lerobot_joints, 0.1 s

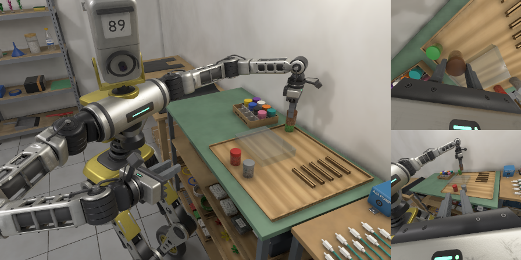R joints 71 76 -67 117 -19 52 -74, 371 -134 268, 0 99 -17, 100 0 0, 21. L joints 98 74 -90 67 -91 98 4, 431 558 141, 0 0 -100, 18 -98 0, 43. Torso joints 342. Base. Camera 777 -518 705, -55 66 -51, 79 62 -5
{"right_j1.pos": 71.0, "right_j2.pos": 76.1, "right_j3.pos": -66.8, "right_j4.pos": 116.9, "right_j5.pos": -19.5, "right_j6.pos": 52.5, "right_j7.pos": -74.1, "right_grip.pos": 19, "left_j1.pos": 97.8, "left_j2.pos": 74.4, "left_j3.pos": -89.7, "left_j4.pos": 67.4, "left_j5.pos": -91.1, "left_j6.pos": 97.8, "left_j7.pos": 3.6, "left_grip.pos": 39, "t1.pos": 342.4, "forward.pos": 0.0, "left.pos": 0.0, "turn_left.pos": 0.0}

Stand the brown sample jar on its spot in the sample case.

{"right_j1.pos": 70.9, "right_j2.pos": 76.1, "right_j3.pos": -66.8, "right_j4.pos": 116.9, "right_j5.pos": -19.5, "right_j6.pos": 52.5, "right_j7.pos": -74.1, "right_grip.pos": 19, "left_j1.pos": 99.7, "left_j2.pos": 83.8, "left_j3.pos": -87.7, "left_j4.pos": 75.4, "left_j5.pos": -91.9, "left_j6.pos": 101.6, "left_j7.pos": 2.2, "left_grip.pos": 35, "t1.pos": 342.4, "forward.pos": 0.0, "left.pos": 0.0, "turn_left.pos": 0.0}
